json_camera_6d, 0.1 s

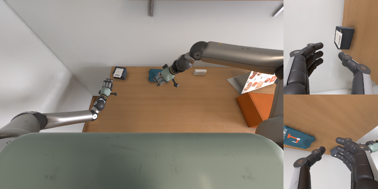R 124 -99 676, -38 26 89, -75 48 -46, 26, tips 0 -23 145, 23 21 146, 0 21 146, -23 21 147. L -266 -102 819, 17 -78 60, -3 60 80, 38, tips 0 28 145, 23 -27 147, 0 -27 147, -23 -27 147. Base. Head 0 60. Camera 1622, 0 -49 -87
{"right": {"position": [0.124, -0.099, 0.676], "rotation": [0.543, 0.840, -0.014, -0.751, 0.478, -0.457], "gripper": 0.026, "thumb": [0.000, -0.023, 0.145], "index": [0.023, 0.021, 0.146], "middle": [0.000, 0.021, 0.146], "ring": [-0.023, 0.021, 0.147]}, "left": {"position": [-0.266, -0.102, 0.819], "rotation": [0.984, 0.156, -0.083, -0.028, 0.601, 0.799], "gripper": 0.038, "thumb": [0.000, 0.028, 0.145], "index": [0.023, -0.027, 0.147], "middle": [0.000, -0.027, 0.147], "ring": [-0.023, -0.027, 0.147]}, "base": [0.000, 0.000, 0.000], "head": [0.001, 1.051]}

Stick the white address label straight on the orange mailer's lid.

{"right": {"position": [0.124, -0.099, 0.677], "rotation": [0.543, 0.840, -0.014, -0.751, 0.478, -0.457], "gripper": 0.026, "thumb": [0.000, -0.023, 0.146], "index": [0.023, 0.021, 0.146], "middle": [0.000, 0.021, 0.146], "ring": [-0.023, 0.021, 0.147]}, "left": {"position": [-0.267, -0.106, 0.844], "rotation": [0.984, 0.158, -0.079, -0.028, 0.580, 0.814], "gripper": 0.039, "thumb": [0.000, 0.029, 0.145], "index": [0.023, -0.027, 0.147], "middle": [0.000, -0.027, 0.147], "ring": [-0.023, -0.028, 0.147]}, "base": [0.000, 0.000, 0.000], "head": [0.001, 1.051]}
